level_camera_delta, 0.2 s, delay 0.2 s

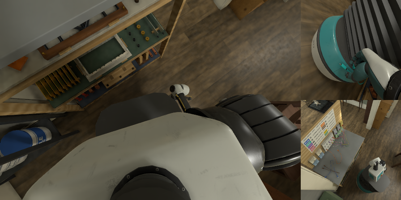R 198 845 31, -24 97 9, -40 -1 -92, 17, tips 14 24 125, 15 69 125, 6 44 74, -10 40 66, -21 39 60. Base. Head -17 69. Camera 1145, 9 99 7, 100 -9 0

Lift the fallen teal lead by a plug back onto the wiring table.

R494527493501499501500t500500500i499501500m500500500r500501500l501500499 B500500500 E500500
